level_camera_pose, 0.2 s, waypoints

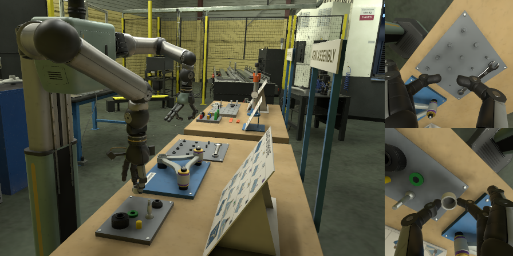R -166 435 936, 0 100 0, -47 0 88, 27, tips 0 -23 145, 23 81 144, 0 22 146, -23 80 144. L -26 350 1563, -1 100 1, 89 1 45, 27, tips 0 23 129, 23 -101 131, 0 -21 130, -23 -102 129. Base. Camera 499, 1 24 97, 100 -3 0
R459609484500600500453500588027t500500500i500500500m500500500r500500500 L494588641499600501589501545027t500500500i500500500m500500500r500500500 B500500500

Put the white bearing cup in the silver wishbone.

R460606494500600500453500588013t500510497i500497501m500486495r500499500 Lt500499500i500497498r500501501
